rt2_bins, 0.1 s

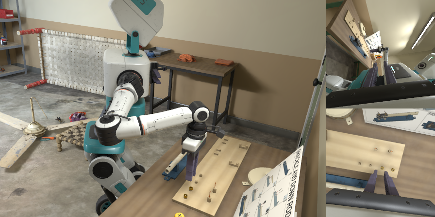R 258 -529 77, 0 1 -100, -59 -81 -1, 25. L 232 149 240, 5 -100 0, -1 0 100, 24. Base. Camera -31 -1369 701, 18 91 -38, 98 -17 6

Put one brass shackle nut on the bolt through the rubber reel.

0 128 128 128 128 128 128 205 128 128 128 128 128 128 208 128 128 128
